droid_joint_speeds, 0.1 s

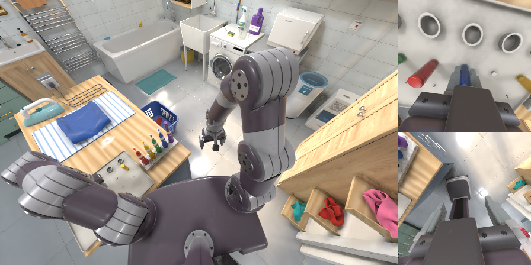R joints -10 15 8 137 0 20 10, 319 -144 271, 0 0 -100, 0 -100 0, 94. L joints 54 51 42 69 -1 18 -17, 290 512 35, -1 0 -100, 60 -80 0, 23. Torso joints 887. Base. Camera 10 -12 890, 53 -11 -84, -21 -98 0

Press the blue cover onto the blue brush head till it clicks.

[0.01, 0.00, 0.00, 0.00, 0.01, -0.01, -0.02, 0.00, -0.06, -0.48, 0.03, 0.34, 0.00, 0.11, 0.05, 1.00, 0.001, 0.000, 0.000, 0.00]
